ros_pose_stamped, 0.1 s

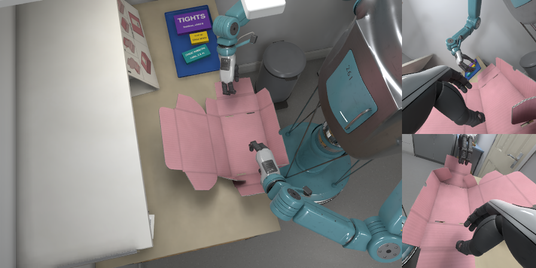R 424 -193 107, -28 8 -96, 51 85 -8, 34, tips 16 21 124, 21 70 125, 4 70 125. L 424 111 150, 8 -34 -94, -6 93 -35, 59, tips 15 -10 125, 21 -84 125, 4 -84 125. Base. Camera 641 353 1135, -5 -35 -94, -98 21 -2
right_pose: {position: {x: 0.4241, y: -0.1926, z: 0.1072}, orientation: {x: -0.270, y: -0.951, z: 0.001, w: 0.148}}
right_gripper: {position: 0.0338}
right_thumb: {thumb_x: 0.0155, thumb_y: 0.0213, thumb_z: 0.1243}
right_index: {index_x: 0.0210, index_y: 0.0699, index_z: 0.1254}
right_middle: {middle_x: 0.0043, middle_y: 0.0703, middle_z: 0.1253}
left_pose: {position: {x: 0.4242, y: 0.1107, z: 0.1504}, orientation: {x: -0.039, y: 0.983, z: -0.176, w: 0.035}}
left_gripper: {position: 0.0591}
left_thumb: {thumb_x: 0.0154, thumb_y: -0.0098, thumb_z: 0.1246}
left_index: {index_x: 0.0212, index_y: -0.0838, index_z: 0.1254}
left_middle: {middle_x: 0.0043, middle_y: -0.0840, middle_z: 0.1254}
base: {forward: 0.0000, left: 0.0000, turn_left: 0.000}

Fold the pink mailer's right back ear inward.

right_pose: {position: {x: 0.4476, y: -0.2304, z: 0.0937}, orientation: {x: -0.362, y: -0.918, z: -0.032, w: 0.162}}
right_gripper: {position: 0.0259}
right_thumb: {thumb_x: 0.0155, thumb_y: 0.0254, thumb_z: 0.1243}
right_index: {index_x: 0.0210, index_y: 0.0649, index_z: 0.1254}
right_middle: {middle_x: 0.0043, middle_y: 0.0654, middle_z: 0.1253}
left_pose: {position: {x: 0.4227, y: 0.0659, z: 0.1337}, orientation: {x: -0.009, y: 0.993, z: -0.114, w: 0.027}}
left_gripper: {position: 0.0595}
left_thumb: {thumb_x: 0.0155, thumb_y: -0.0095, thumb_z: 0.1246}
left_index: {index_x: 0.0212, index_y: -0.0840, index_z: 0.1254}
left_middle: {middle_x: 0.0043, middle_y: -0.0842, middle_z: 0.1254}
base: {forward: 0.0001, left: 0.0000, turn_left: 0.000}
